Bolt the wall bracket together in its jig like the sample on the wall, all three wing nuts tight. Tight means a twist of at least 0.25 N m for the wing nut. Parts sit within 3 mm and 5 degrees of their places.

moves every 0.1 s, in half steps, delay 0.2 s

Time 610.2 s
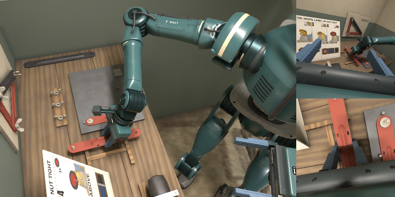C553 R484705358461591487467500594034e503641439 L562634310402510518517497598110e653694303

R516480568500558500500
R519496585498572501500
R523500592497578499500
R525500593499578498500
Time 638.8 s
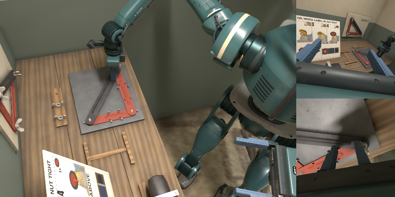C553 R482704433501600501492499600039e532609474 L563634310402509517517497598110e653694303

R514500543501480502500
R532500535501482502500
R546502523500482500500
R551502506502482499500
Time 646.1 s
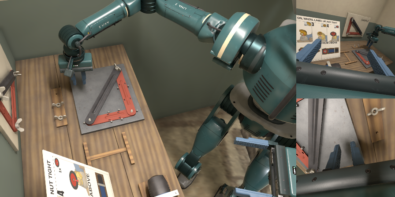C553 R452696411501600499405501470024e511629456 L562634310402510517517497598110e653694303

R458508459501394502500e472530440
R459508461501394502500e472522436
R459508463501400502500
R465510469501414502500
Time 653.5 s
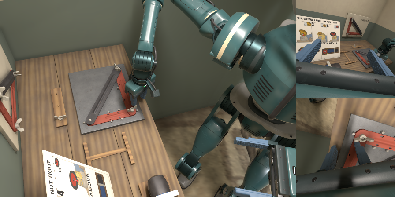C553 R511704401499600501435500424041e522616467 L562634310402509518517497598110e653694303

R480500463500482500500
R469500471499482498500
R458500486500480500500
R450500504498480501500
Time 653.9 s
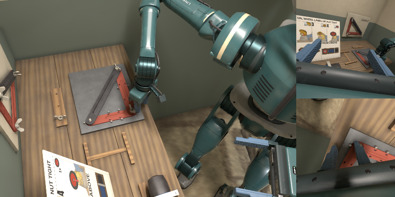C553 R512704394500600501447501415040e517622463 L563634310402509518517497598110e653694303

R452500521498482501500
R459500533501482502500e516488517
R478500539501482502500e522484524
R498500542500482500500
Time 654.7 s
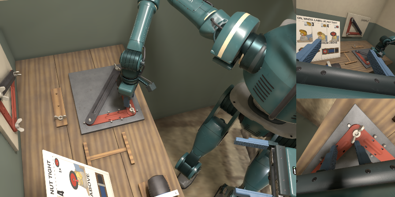C553 R502705402500600500473500404041e521618467 L563634310402509518517497598110e654694304

R538502482502480499500
R522500465500480500500
R502500458500480500500
R484500458500482500500
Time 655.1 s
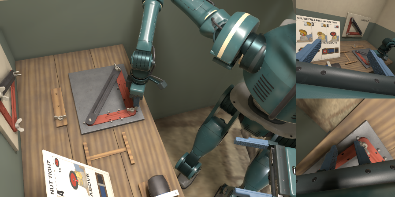C553 R510705401500600501486501401040e522617468 L563634310402509518517497598110e654694304

R469500467499482498500
R454500482497482499500
R449500498498482501500
R451500510501482502500
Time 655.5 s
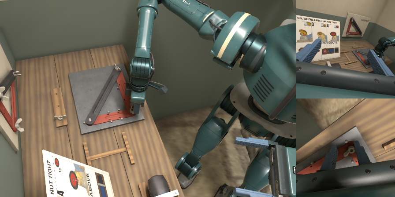C553 R508705394500600501500501400040e516622463 L563634310402509517517497598110e654694303

R463500524500480500500
R480500538500482500500
R497500540501482502500
R517502536501482502500
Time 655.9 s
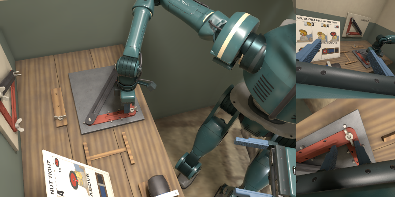C553 R498705395501600501515501401041e516622463 L562634310402509517517497598110e654694303

R534502525500482500500
R543500516502482499500
R541500501502482499500
R533500482500482500500
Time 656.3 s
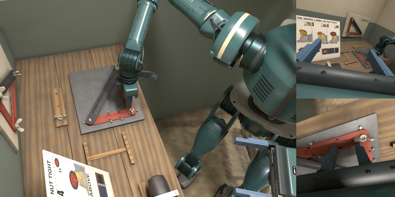C553 R500705402500600500528500404041e521617467 L562634310402509518517497598110e654694303

R520502466500480500500
R506502456500480500500
R490500456499482498500
R468500463499482498500
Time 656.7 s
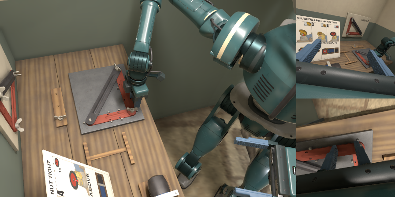C553 R507705400499600501541501409040e520618466 L562634310402510518517497598110e654694304

R456500474500482500500
R451500485498482501500
R456500503500482500500
R464500522500482500500
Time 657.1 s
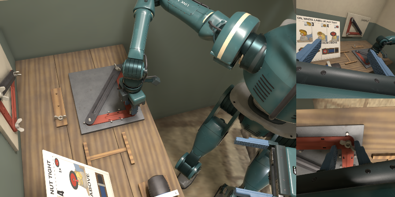C553 R502705392500600501554501416041e515624461 L563634310402509517517497598110e654694304

R480500534500482500500
R499500541501482502500
R518500538501480502500e527478529
R530502534500480500500
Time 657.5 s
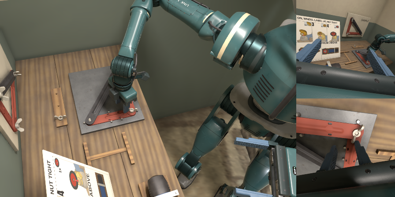C553 R495705395501600501565500424041e515623462 L563634310402509518517497598110e654694303

R535502522502482499500
R540502503502482499500
R536500478500480500500
R527500465502480499500
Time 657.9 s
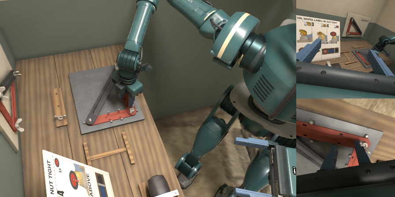C553 R499705402500600500575500434040e520618466 L562634310402509518517497598110e654694303

R512500455501480497500
R490500453499482498500
R474500457499482498500
R464500463498482501500
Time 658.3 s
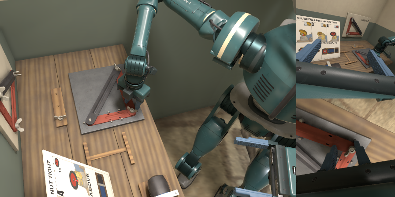C553 R504705396500600501584501445040e517621463 L563634310402509518517497598110e654694304

R469500476498486501500
R484500491
hold
hold
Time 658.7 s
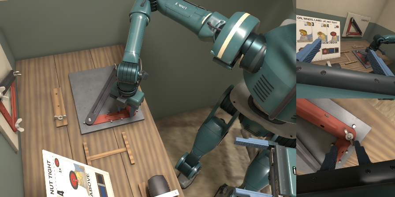C553 R499706388500600501590500457041e512627458 L563634310402510517517497598110e654694304

R523502513500500500483
R545502524500500500460
R536502519
hold
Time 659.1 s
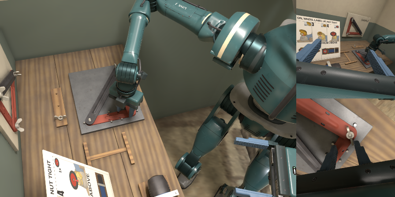C553 R500706389500600501590500457037e513626459 L562634310402510518517497598110e654694304

hold
R500500500
hold
R500500500500506500500
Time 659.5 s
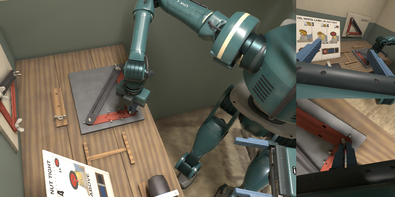C553 R504706391500600501590500457004e515624461 L562634310402509518517497598110e654694304

R501500502500542500500
R501500502500582500500
R502500504500600500500
R502500504500602500500
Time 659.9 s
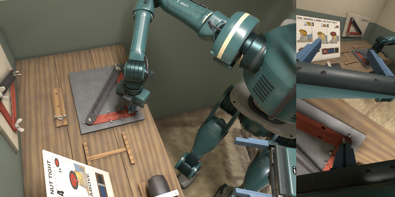C553 R504706391500600500584500445004e515624461 L563634310402509518517497598110e654694304

R501500502500602500500
R501500502500604500500
R503500501500604500500
R503500501500602500500
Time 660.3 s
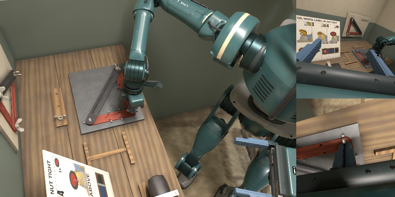C553 R504706392500600501523501403004e515624461 L562634310402509518517497598110e654694303

R502500499499604498500e501504502
R502500499497598499500
R502500499498562501500
R502500499500524500500
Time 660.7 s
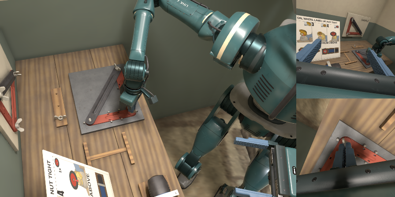C553 R504706392500600501449501414004e515624461 L562634310402510518517497598110e654694303

hold
hold
R500500500499504498511
hold
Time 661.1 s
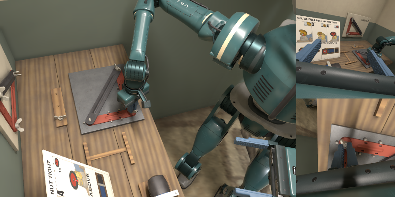C553 R504706392500600501429500430009e515624461 L562634310402509518517497598110e653694303

hold
R500500500
R500492500
R500478500
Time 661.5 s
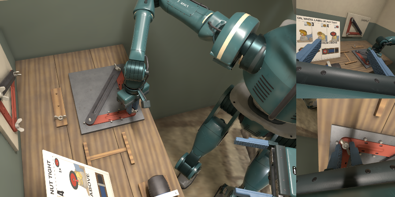C553 R504706392500600501428501431020e515624461 L563634310402509518517497598110e653694303

R493462499500496500505
R479452495500490500500
R457462492500482500500
R430480488500470500500
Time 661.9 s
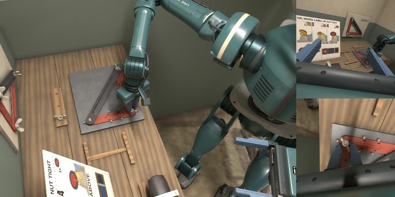C553 R504701392500600501428501430022e516623462 L563634310402509518517497598110e653694303

R407494484500458500500
R392498481500450500500
R385500480501448502500
R383500481501448502500
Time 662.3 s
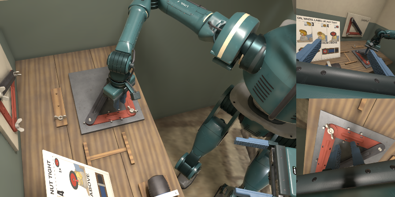C553 R490696389501600501445501417025e513626459 L563634310402509517517497598110e653694303

R382502480501448502500
R380506480499448503500e467538427
R388512481499450503500e468528420
R397518483501454502500
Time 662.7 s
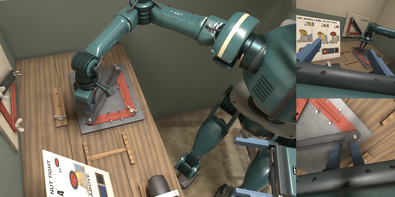C553 R465696384501600501481501402025e506635447 L563634310402510517517497598110e653694303

R417518486502462504500
R445514491502474504500
R470506496499488503500
R487502498499496503500
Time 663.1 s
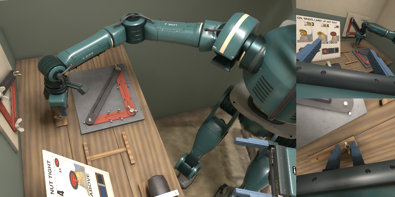C553 R443699380501600501514501401025e500641429 L562634310402510517517497598110e653694303

hold
R498500501
hold
R500510500
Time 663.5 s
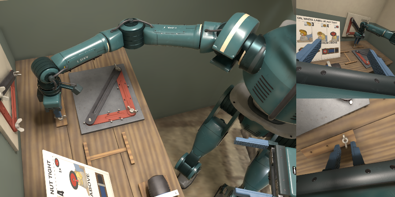C553 R440700380500600501520501402025e499642425 L563634310402509518517497598110e653694303

R500526500500502500500
R501536502
R498538501500502500500
R500528500
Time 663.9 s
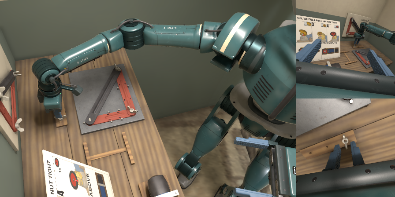C553 R440703380500600501519501402025e499642425 L563634310402509518517497598110e653694303

R500516500
R501506502500500500476
R500502500
hold
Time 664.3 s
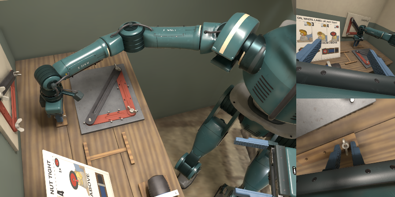C553 R439709380500600501518501402025e500645424 L563634310402509518517497598110e653694303

hold
hold
hold
R500492500
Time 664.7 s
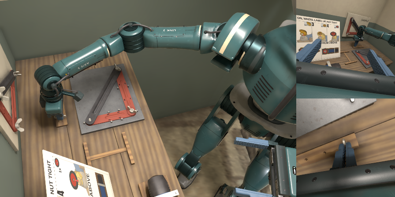C553 R439709380500600501518501402004e500645424 L563634310402509518517497598110e653694303

R500478500
R505458502500504500500
R515438499500510500500
R535438497500522500500
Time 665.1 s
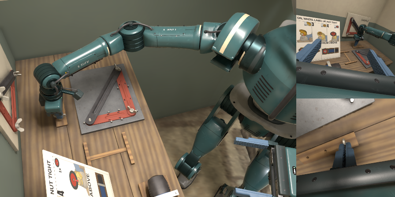C553 R440706380500600501518501402004e500644424 L562634310402509518517497598110e653694303

R562454496500538500500
R584478496501550497500
R595492494499558498500
R581502495499550498500
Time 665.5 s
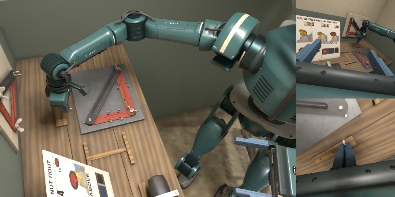C553 R449695380499600501496501400004e501640432 L562634310402509518517497598110e653694303

R557506496499534498500
R530506497499520498500
R512504498
hold
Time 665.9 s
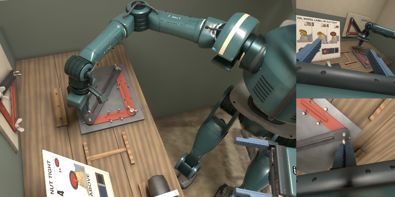C553 R464695379499600501466501406004e504637442 L563634310402509518517497598110e653694303

hold
hold
R502506499
R502514499
R504524500
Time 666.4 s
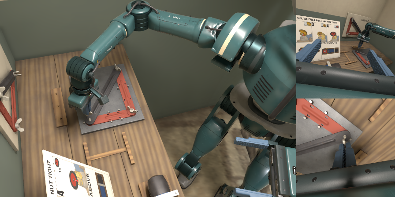C553 R465695379500600501464501407004e504637443 L563634310402509518517497598110e653694303

R506530499
R506526499
R504518498
R502512499
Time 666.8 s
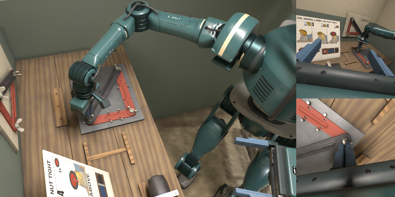C553 R466700379500600501464501407004e504637443 L563634310402509518517497598110e653694303

R500510500
R500510500
R500510500500508500500
R500506500500546500500
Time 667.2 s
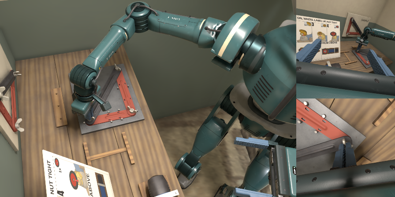C553 R467703378500600501464501407004e504638443 L563634310402509518517497598110e653694303

R500504500500588500500
R500504500500608500500
R500504500500606500500
R500504500500568500500
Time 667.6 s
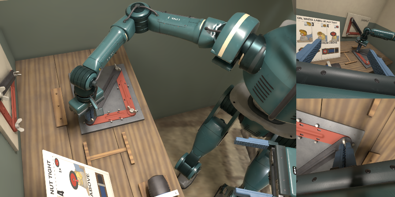C553 R467704378500600501428500430004e504639443 L563634310402509518517497598110e653694303

hold
hold
hold
R500504500500502500514
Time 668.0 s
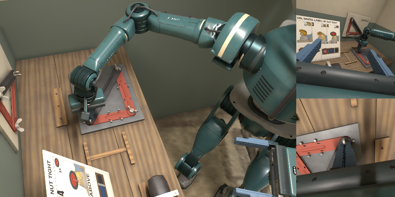C553 R467704378499600501407500464004e504639442 L563634310402509518517497598110e653694303

R500504500500502500512
hold
hold
R504498516500500500525
R509496543
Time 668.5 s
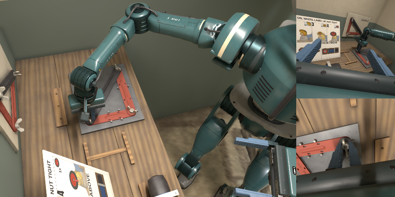C553 R467704378499600501406500465016e504639442 L563634310402509518517497598110e653694303

R520494550500494500500
R533498537499488498500
R539500513501482497500
R536500492502482499500
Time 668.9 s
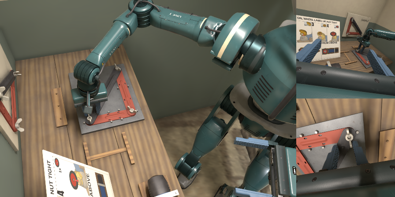C553 R469704385499600501407500463039e507635449 L563634310402509518517497598110e653694303

R530500472500480500500
R523502463500480500500
R511500458499480498500
R490500460499482498500
